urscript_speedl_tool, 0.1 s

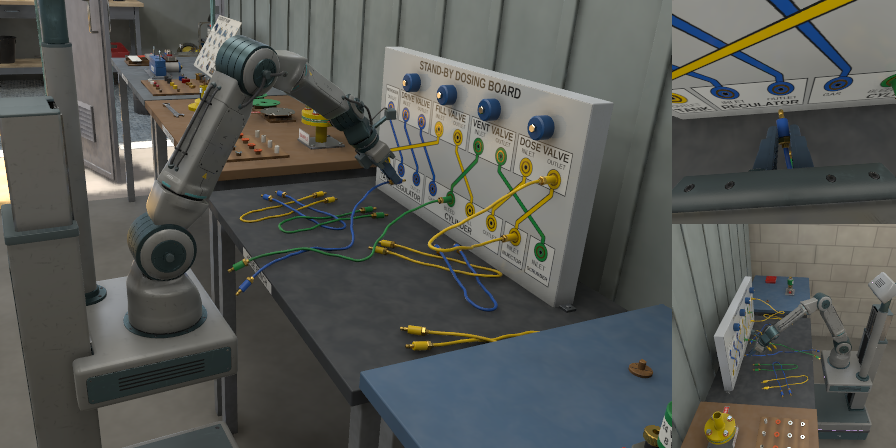R 167 498 1574, 58 77 27, 42 0 -91, 14. Base. Camera 604, 2 37 93, 100 -4 0

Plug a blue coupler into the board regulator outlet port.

speedl(in_tool([0.040, -0.004, 0.028, -0.11, 0.00, 0.13]), a=5)
rq_move(255)
set_base([0.000, 0.000, 0.00])
